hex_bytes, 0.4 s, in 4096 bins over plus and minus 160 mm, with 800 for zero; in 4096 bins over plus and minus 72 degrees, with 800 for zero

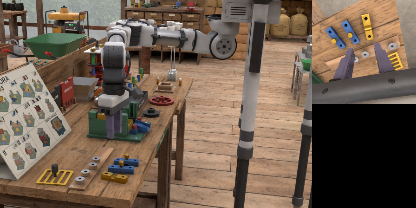R -113 446 1129, 0 100 0, -35 0 -94, 38. Base. Camera 1399, 1 30 95, 100 -2 0

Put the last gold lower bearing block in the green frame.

840877B737F780980EA7D800800800
